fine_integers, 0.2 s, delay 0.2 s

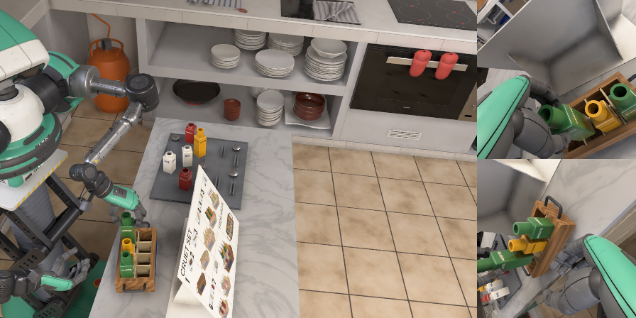R 323 -195 139, -2 100 -7, 68 -4 -74, 30, tips 15 24 125, 21 70 125, 4 69 125, -12 70 122, -28 72 109. L 400 -52 172, 0 1 -100, -91 -41 0, 32, tips 14 -22 124, 24 -69 125, 6 -69 125, -10 -43 55, -22 -42 51. Base. Camera 917 -818 1232, -19 73 -66, 94 32 9
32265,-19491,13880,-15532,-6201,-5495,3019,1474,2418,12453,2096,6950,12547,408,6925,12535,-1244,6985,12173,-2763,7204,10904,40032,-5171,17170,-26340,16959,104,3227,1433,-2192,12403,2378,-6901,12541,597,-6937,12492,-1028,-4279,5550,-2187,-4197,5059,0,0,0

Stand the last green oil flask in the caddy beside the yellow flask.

32255,-19412,13918,-15539,-6207,-5495,3026,1509,2375,12450,2094,6954,12545,408,6920,12538,-1245,6979,12176,-2751,7136,10894,40089,-5027,16882,-26354,16994,26,1764,1675,-4769,11624,2170,-5510,12166,581,-5908,12151,-1043,-4306,5515,-2109,-4112,5122,0,6,3
